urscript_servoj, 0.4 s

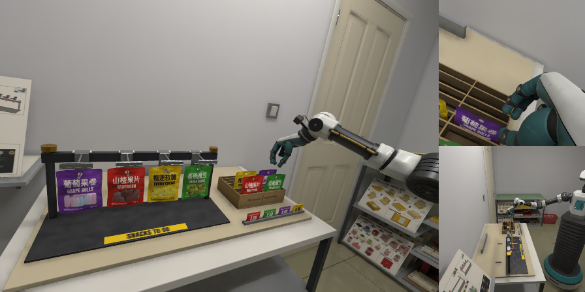R joints 32 56 69 45 -68 29, 510 -657 1009, 18 19 -96, 74 -68 0, 18, tips 15 30 125, 23 63 126, 6 63 125, -10 40 66, -22 39 59. Torso joints 370. Base. Camera 497 151 1230, 30 -92 -24, -93 -34 14
servoj([0.5607, 0.9847, 1.2016, 0.7897, -1.1870, 0.5105])
rq_move(208)
set_thumb([0.015, 0.030, 0.125])
set_index([0.023, 0.063, 0.126])
set_middle([0.006, 0.063, 0.125])
set_ring([-0.010, 0.040, 0.066])
set_little([-0.022, 0.039, 0.059])
set_torso([0.370])
set_base([0.000, 0.000, 0.0000])

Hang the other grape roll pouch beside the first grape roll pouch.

servoj([0.5283, 0.9582, 1.1746, 0.7724, -1.1322, 0.5005])
rq_move(207)
set_ring([-0.010, 0.040, 0.065])
set_little([-0.021, 0.039, 0.059])
set_base([0.000, 0.000, -0.0001])
